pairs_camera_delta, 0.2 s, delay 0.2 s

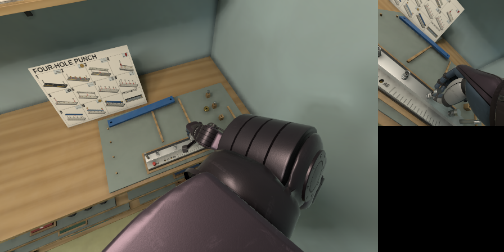R 13 48 725, 0 50 87, -38 -80 46, 9, tips 12 28 104, 20 49 105, 5 50 105, -8 36 47, -18 35 43. Base. Head -48 60. Camera 762, 0 -50 -87

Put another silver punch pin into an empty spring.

position x=+0 y=+5 z=+9 grip=-9 thumb thumb_x=+1 thumb_y=+9 thumb_z=-2 index index_x=-1 index_y=-5 index_z=-2 middle middle_x=+1 middle_y=-4 middle_z=-1 ring ring_x=+0 ring_y=+0 ring_z=+0 little little_x=+1 little_y=-1 little_z=+1 | head pan=+0.1 tilt=-0.1
